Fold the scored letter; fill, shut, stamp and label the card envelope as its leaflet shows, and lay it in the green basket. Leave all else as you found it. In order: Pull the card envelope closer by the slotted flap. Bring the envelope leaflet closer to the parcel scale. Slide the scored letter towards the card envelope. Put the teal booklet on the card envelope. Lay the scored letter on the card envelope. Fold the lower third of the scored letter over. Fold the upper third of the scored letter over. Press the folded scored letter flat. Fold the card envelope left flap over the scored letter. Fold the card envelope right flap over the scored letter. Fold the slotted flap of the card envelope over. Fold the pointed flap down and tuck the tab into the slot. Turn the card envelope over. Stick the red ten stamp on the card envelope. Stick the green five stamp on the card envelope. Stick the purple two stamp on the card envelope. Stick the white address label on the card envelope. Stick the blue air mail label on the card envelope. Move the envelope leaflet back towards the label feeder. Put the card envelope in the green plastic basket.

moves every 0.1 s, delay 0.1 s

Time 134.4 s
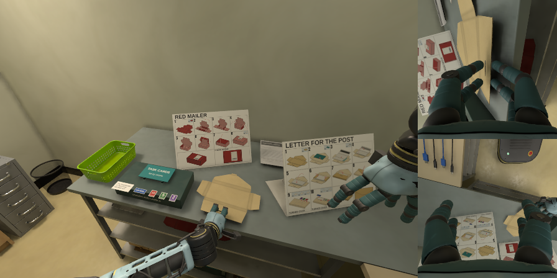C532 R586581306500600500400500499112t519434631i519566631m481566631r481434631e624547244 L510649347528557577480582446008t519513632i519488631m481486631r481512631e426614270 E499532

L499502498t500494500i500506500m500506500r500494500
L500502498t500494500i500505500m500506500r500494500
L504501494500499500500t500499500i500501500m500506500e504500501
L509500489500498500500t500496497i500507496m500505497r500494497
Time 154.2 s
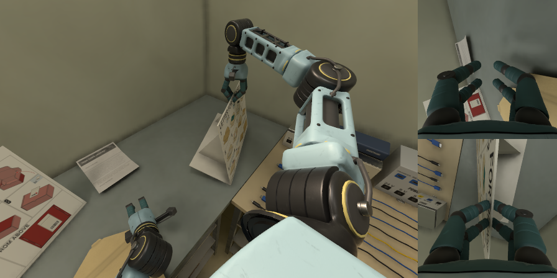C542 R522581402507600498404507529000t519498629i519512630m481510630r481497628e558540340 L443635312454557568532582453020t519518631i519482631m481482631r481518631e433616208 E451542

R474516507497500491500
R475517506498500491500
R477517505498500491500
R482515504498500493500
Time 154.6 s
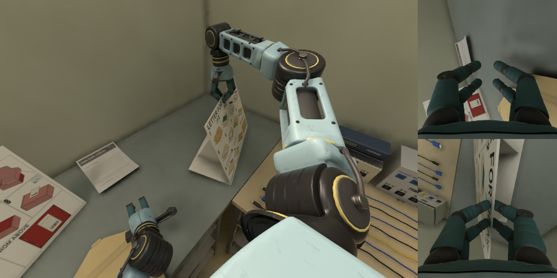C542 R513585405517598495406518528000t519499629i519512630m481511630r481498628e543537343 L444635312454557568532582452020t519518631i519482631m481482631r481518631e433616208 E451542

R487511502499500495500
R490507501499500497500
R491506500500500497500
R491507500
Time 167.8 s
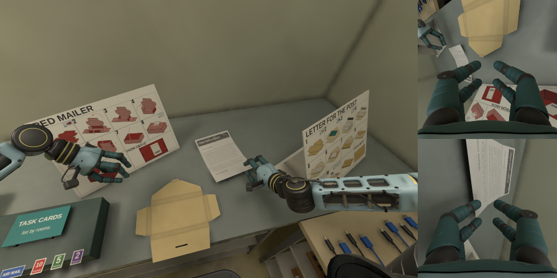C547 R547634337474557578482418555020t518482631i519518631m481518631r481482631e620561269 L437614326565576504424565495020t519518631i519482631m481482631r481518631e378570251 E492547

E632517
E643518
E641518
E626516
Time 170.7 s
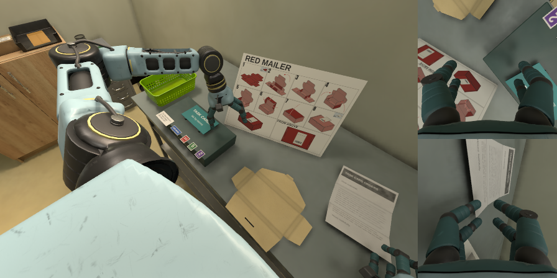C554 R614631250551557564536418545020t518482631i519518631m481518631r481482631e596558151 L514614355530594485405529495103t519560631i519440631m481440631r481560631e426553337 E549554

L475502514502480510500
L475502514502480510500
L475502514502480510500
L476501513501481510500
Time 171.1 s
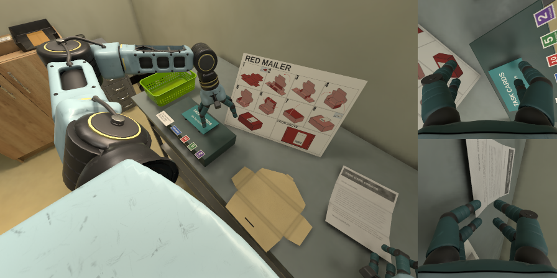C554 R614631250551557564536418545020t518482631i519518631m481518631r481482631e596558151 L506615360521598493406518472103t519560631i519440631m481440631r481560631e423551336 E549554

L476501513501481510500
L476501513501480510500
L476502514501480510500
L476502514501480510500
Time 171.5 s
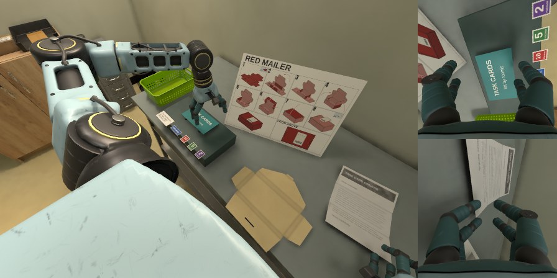C554 R614631250551557564536418545020t518482631i519518631m481518631r481482631e596558151 L497616366510599498413508451103t519560631i519440631m481440631r481560631e423550335 E549554

L477502513502482509500
L484501508501487507500
hold
hold
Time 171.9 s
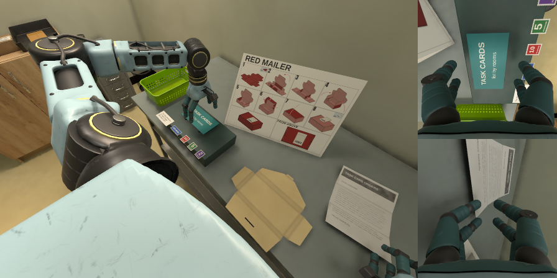C554 R614631250551557564536418545020t518482631i519518631m481518631r481482631e597558151 L490617370501600500424500435103t519560631i519440631m481440631r481560631e423550335 E549554

hold
hold
hold
L499512501
L498524502
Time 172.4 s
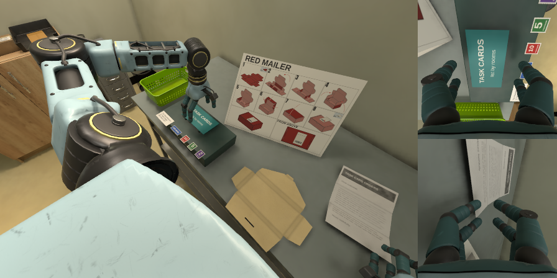C554 R614631250551557564536418545020t518482631i519518631m481518631r481482631e597558151 L490617370500600500425500434103t519560631i519440631m481440631r481560631e423550335 E549554

L498529502
L498525501
L498520499
L499515499
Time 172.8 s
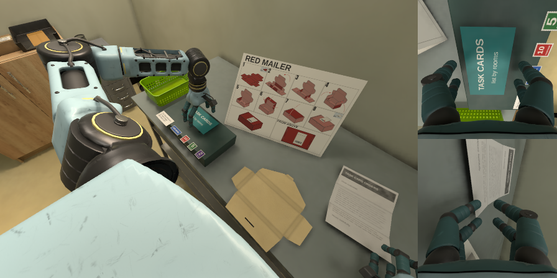C554 R614631250551558564536418545020t518482631i519518631m481518631r481482631e596558151 L489626371500600499425500434103t519560631i519440631m481440631r481560631e424552336 E549554

L500510499
hold
hold
hold
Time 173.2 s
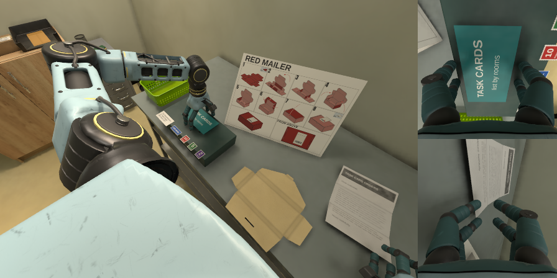C554 R614631250551557564536418545020t518482631i519518631m481518631r481482631e596558151 L489630371500600500425500434103t519560631i519440631m481440631r481560631e425553336 E549554

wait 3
L499498499
hold
hold
L500499499
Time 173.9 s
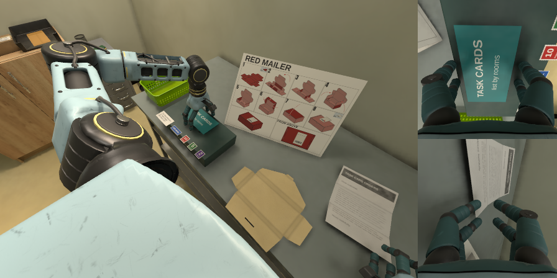C554 R614631250551557564536418545020t518482631i519518631m481518631r481482631e597558151 L489629371500600500425500434103t519560631i519440631m481440631r481560631e424553336 E549554

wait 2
Lt500488500i500511500m500511500r500489500
hold
Lt500488500i500511500m500511500r500489500
Lt500495500i500508500m500508500r500496500
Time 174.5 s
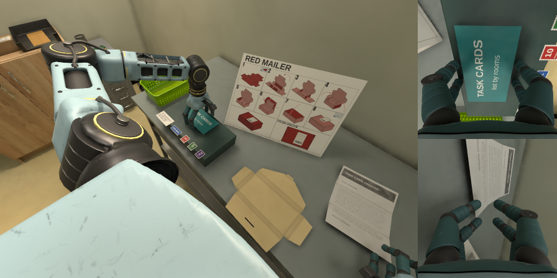C554 R614631250551557564536418545020t518482631i519518631m481518631r481482631e597558151 L489629371500600500425500434085t519550631i519449632m481449632r481551631e424553336 E549554

Lt500499500i500499500m500499500r500501500
L499498499t500496500i500505500m500504500r500495500
L499499499t500491501i500510501m500510501r500488501
L500498499t500489501i500515501m500515501r500485501
L500490499
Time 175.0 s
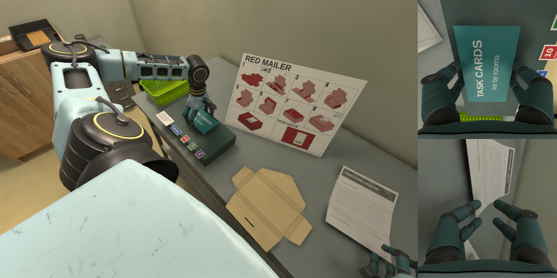C554 R614631250551557564536418545020t518482631i519518631m481518631r481482631e597558151 L489629371500600500425500434082t519548631i519450631m481450631r481548631e424552336 E549554

L500478499t500491500i500515500r500488500
L499463499
L499456499
L499466499
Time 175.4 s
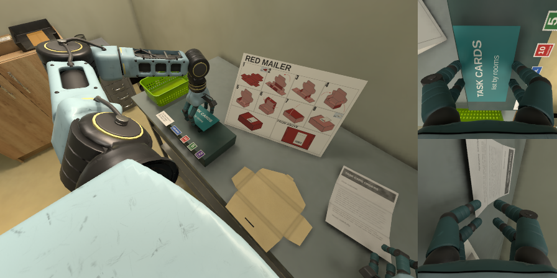C554 R614631250551557564536418545020t518482631i519518631m481518631r481482631e596558151 L489621371500600500425500434081t519548631i519450631m481451631r481548631e423550335 E549554

L500482499
hold
hold
hold
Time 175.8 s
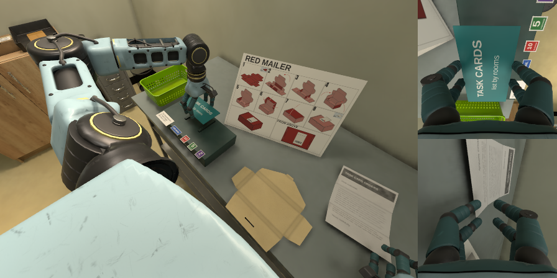C554 R614631250551557564536418545020t518482631i519518631m481518631r481482631e597558151 L489614371500600500425500434081t519548631i519450631m481451632r481548631e422549335 E549554

E498500
E481500
E452500
E419500
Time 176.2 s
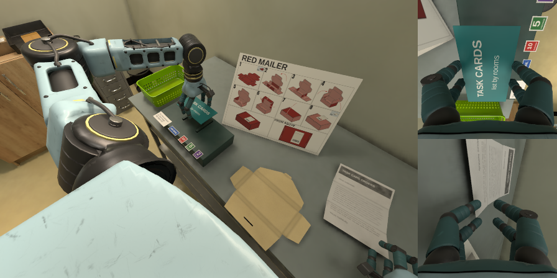C554 R612631258547557567533418547020t518482631i519518631m481518631r481482631e602558158 L479614370500600500430500429081t519548631i519450631m481451632r481548631e415549329 E545554

E394500
E386500
E397500
E425500
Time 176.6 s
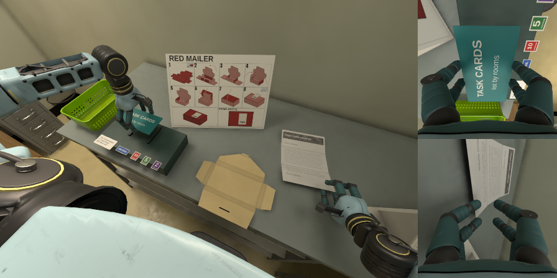C554 R589631306512557581508418557020t518482631i519518631m481518631r481482631e624558212 L421614347500600500469500405081t519548631i519450631m481451632r481548631e381549282 E519554

hold
hold
hold
hold
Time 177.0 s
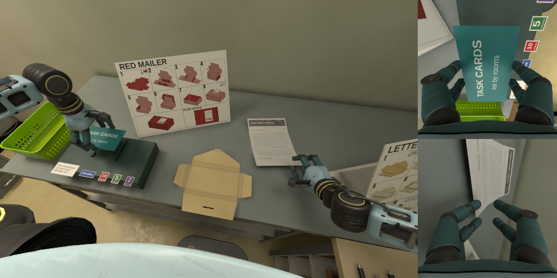C554 R578631318500557582500418557020t518482631i519518631m481518631r481482631e626558230 L405614334500600500483500402081t519548631i519450631m481451632r481548631e375549265 E510554

hold
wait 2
L519501493
L538503487
L552504482
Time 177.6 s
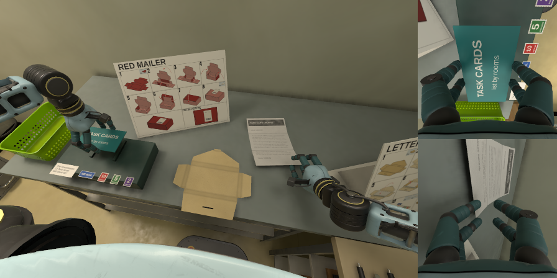C554 R578631318500557582500418557020t518482631i519518631m481518631r481482631e626558230 L410615333500600500483500401081t519548631i519450631m481451632r481548631e376550265 E510554

L555505480
L555505480
L555505480
L555505481e511516526
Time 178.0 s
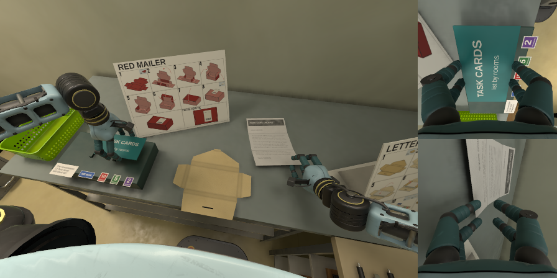C554 R578631318500557582500418557020t518482631i519518631m481518631r481482631e626558230 L429617326499600500483500401081t519548631i519450631m481451632r481548631e377555271 E510554

L556505481
L556506482
L556507482
L555509484
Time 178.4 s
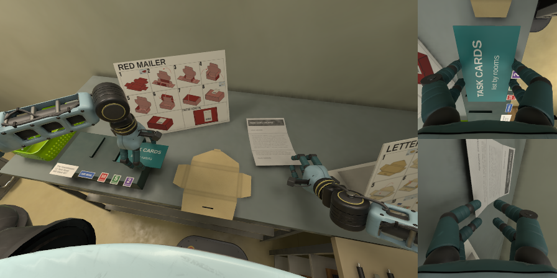C554 R578631318500558582500418558020t518482631i519518631m481518631r481482631e626558230 L449619320499600500483500401081t519548631i519450631m481451632r481548631e383562282 E510554

L555510485
L555511487
L556512488
L556513488
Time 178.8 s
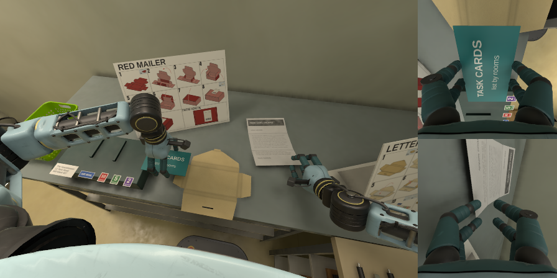C554 R578631318500558582500418558020t518482631i519518631m481518631r481482631e626558230 L469623315499600500483500401081t519548631i519450631m481451632r481548631e396572294 E510554

L555513488
L555513488e549519524
L555513488
L555513488
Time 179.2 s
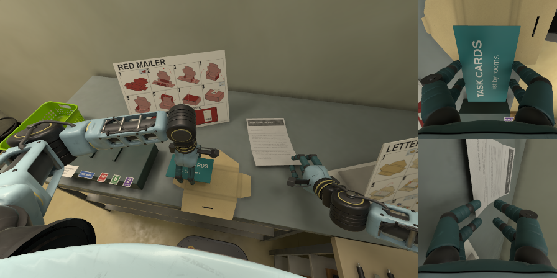C554 R578631318500558582500418558020t518482631i519518631m481518631r481482631e626558230 L488628311499600499483499401081t519548631i519450631m481451632r481548631e413579303 E510554

L552513489
L536509492
hold
L504501498
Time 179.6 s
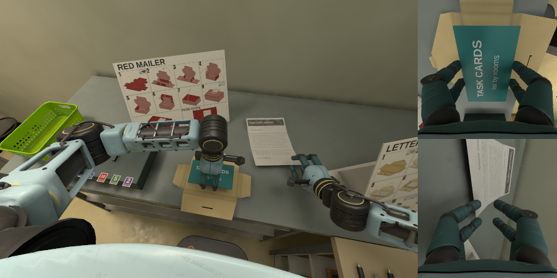C554 R577631318500557582500418557020t518482631i519518631m481518631r481482631e625558230 L502632309499600500483500401081t519548631i519450631m481451632r481548631e426583306 E510554

hold
hold
hold
hold
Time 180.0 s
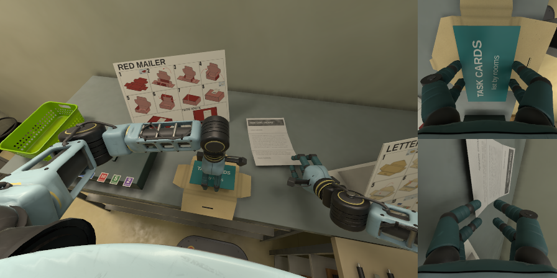C554 R578631318500557582500418557020t518482631i519518631m481518631r481482631e626558230 L502632309500600500483500401081t519548631i519450631m481451632r481548631e426584306 E510554

hold
L498500500
hold
hold
hold
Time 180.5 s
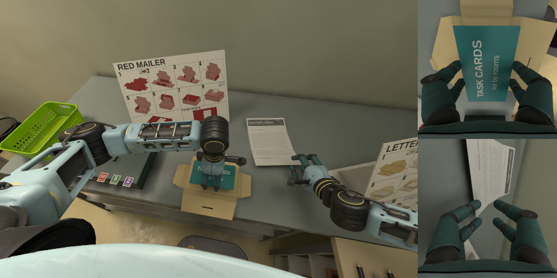C554 R578631318500557582500418557020t518482631i519518631m481518631r481482631e626558230 L502632309500600500483500401081t519548631i519450631m481451632r481548631e426584306 E510554

L499510500
L498521500
L498526499500500498500
L497525499500500496500
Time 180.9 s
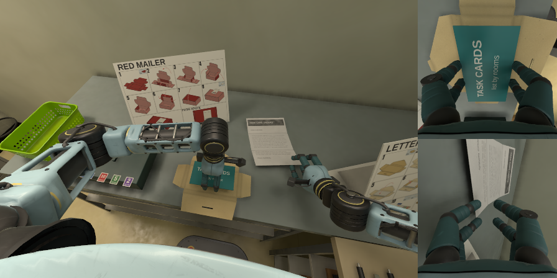C554 R578631318500557582500418557020t518482631i519518631m481518631r481482631e625558230 L502636309500600500483500401081t519548631i519450631m481451632r481548631e425585304 E510554

L498520499499500494500
L498516499499500493500
L498509499499500494500
hold
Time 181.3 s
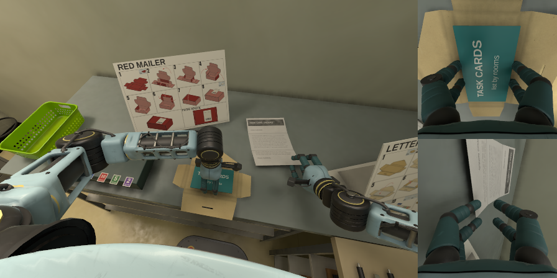C554 R578631318500557582500418557020t518482631i519518631m481518631r481482631e626558230 L502644309507600499483500401081t519548631i519450631m481451632r481548631e422588302 E510554

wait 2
Lt500493500i500512501m500511500r500491500
L499499500t500498500i500504500m500504500r500497500
Lt500501500i500499500m500499500r500501500
L499500500t500503500i500497500m500497500r500503500
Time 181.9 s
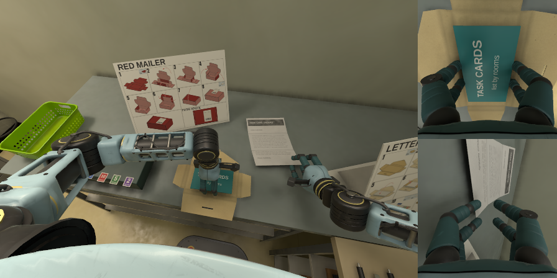C554 R578631318500557582500418557020t518482631i519518631m481518631r481482631e626558230 L502644309509600498483500401082t519549631i519450631m481450631r481549631e421588301 E510554

Lt500505500i500495500m500495500r500505500
L500496499501500501500t500508500i500493500m500492500r500507500
L500478499501500505500t500505500i500496500m500492500r500507500
L501462499502500508500m500497500r500504500e516485515
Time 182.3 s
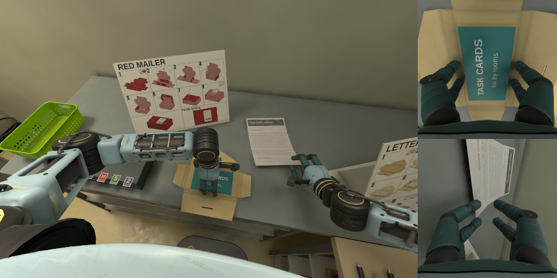C554 R578631318500557582500418557020t518482631i519518631m481518631r481482631e626558230 L502643309508600499483500401095t519555631i519444631m481444631r481554631e422587302 E510554

L500465499501500507500m500501500r500501500
L500480499501500505500
Lr500499500
R499499499
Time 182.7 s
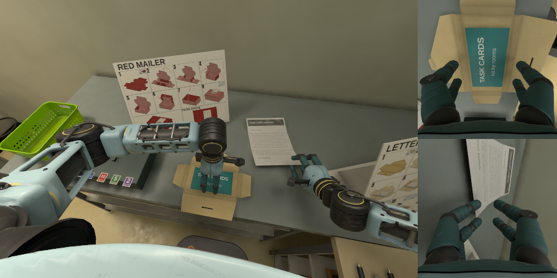C554 R577631318500557582500418557020t518482631i519518631m481518631r481482631e625558230 L502633309500600500483500401097t519556631i519444631m481443631r481557631e425583306 E510554

hold
L499500499
hold
Re499506495
Re499509492
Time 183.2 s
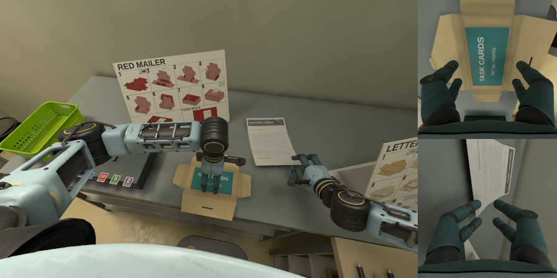C554 R578631318500557582500418557020t518482631i519518631m481518631r481482631e626559229 L502633309500600500483500401097t519556631i519444631m481444631r481556631e426583306 E510554

Re499510490
Re499509491
Re498509492
Re498509492
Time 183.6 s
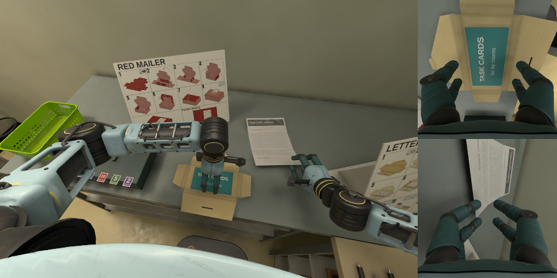C554 R577631318500558582500418558020t518482631i519518631m481518631r481482631e625562226 L502633309500600500483500401097t519556631i519444631m481444631r481556631e426583306 E510554

Re498509492
Re498510491
Re498510491
Re497511490
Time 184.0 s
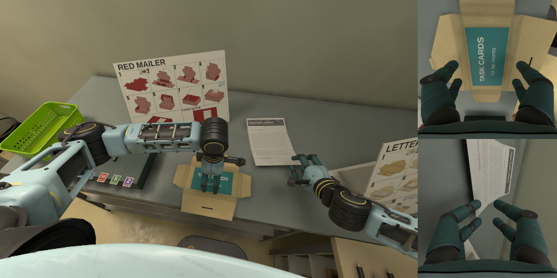C554 R578631318500558582500418558020t518482631i519518631m481518631r481482631e624565223 L502633309500600500483500401097t519556631i519444631m481444631r481556631e426584306 E510554

Re496513489
Re495515487
Re493518485
Re491521482
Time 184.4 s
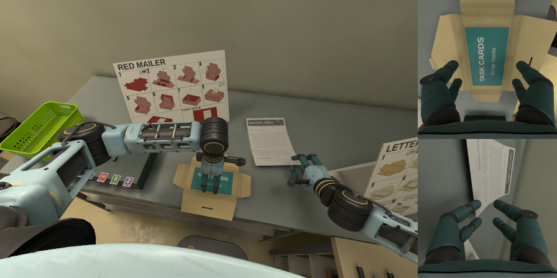C554 R577631318500558582500418558020t518482631i519518631m481518631r481482631e623570219 L502633309500600500483500401097t519556631i519444631m481444631r481556631e426583306 E510554

Re488525479
Re483531476
Re478535473
Re474536474
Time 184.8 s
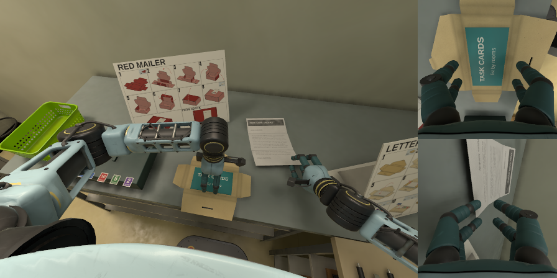C554 R577631318500558582500418558020t518482631i519518631m481518631r481482631e618580211 L502633309500600500483500401097t519556631i519444631m481444631r481556631e426583306 E510554

hold
Re488514491
hold
hold
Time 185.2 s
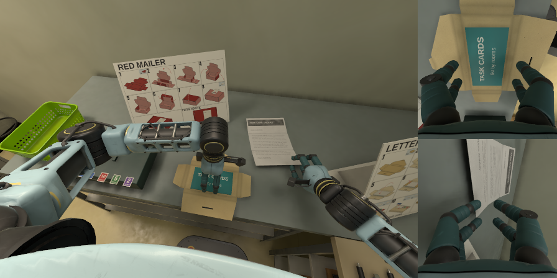C554 R578631318500558582500418558020t518482631i519518631m481518631r481482631e613586206 L502633309500600500483500401097t519556631i519444631m481444631r481556631e426583306 E510554

hold
hold
R498484495495496504500 L509499501506502497500t500487500i500512500m500511500r500489500
R498469491490493509500 L520499504513504495500
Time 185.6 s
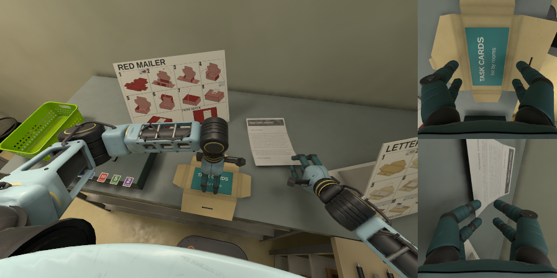C554 R578631318500558582500418558020t518482631i519518631m481518631r481482631e614584207 L502633309500600501483501401096t519556631i519444631m481444631r481556631e426584306 E510554

R496459488486490512500e535425517 L528499505517506494500t500488500i500511500m500511500r500489500
R492456488485490513500e521445506 L530499506519506493500t500488500i500511500m500510500r500489500
R489455488485489514500 L530499505519506493500t500488500i500512500m500511500r500489500
R489454487485488514500 L529499505519506493500t500488500i500512500m500511500r500489500
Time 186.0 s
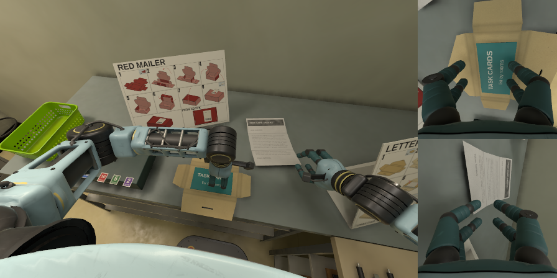C554 R576618314483569571504429570020t518482631i519518631m481518631r481482631e622565209 L511633312507598520477521405063t519538631i519459631m481458632r481542631e432584307 E510554

R491454486487487514500 L529498505519507493500t500488500i500512500m500511500r500489500
R492456484489486513500 L529498506519507493500t500488500i500512500m500512500r500488500
R493464480495484511500 L530499506519507493500t500495500i500512500m500512500r500488500
R494475477502482508500 L530499506519506493500t500496500i500506500m500508500r500494500
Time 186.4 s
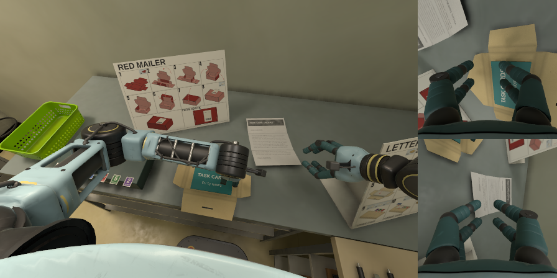C554 R573603309462574555503441581020t518482631i519518631m481518631r481482631e621566206 L522633314517590540473543414034t519523631i519473631m481471632r481528632e439585307 E510554

R496488476509482504500 L529499506519506492500i500505499m500507499r500494499e519500500
R497499477514483502500 L529499506519507492500t500497500i500505499r500495499
R499507479517485500500 L529500506519507493500t500492498i500512497m500511497r500488497
R500511480518487499500 L529500506519507493500t500497499i500504499m500505499r500496499
